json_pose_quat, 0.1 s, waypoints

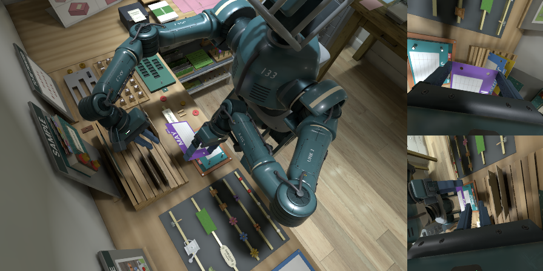R 486 9 227, -48 35 -80, 86 0 -52, 16. L 359 86 152, 48 0 -88, 88 -1 48, 100. Base. Camera 609 367 936, -33 -37 -87, -83 55 9
{"right": {"position": [0.486, 0.009, 0.227], "rotation": [0.306, -0.706, -0.635, 0.066], "gripper": 0.016}, "left": {"position": [0.359, 0.086, 0.152], "rotation": [0.176, 0.689, 0.681, 0.175], "gripper": 0.100}, "base": [0.000, 0.000, 0.000]}

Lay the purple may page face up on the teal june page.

{"right": {"position": [0.512, 0.018, 0.203], "rotation": [0.180, -0.706, -0.681, -0.067]}, "left": {"position": [0.303, 0.093, 0.097], "rotation": [0.053, 0.708, 0.702, 0.055], "gripper": 0.096}}
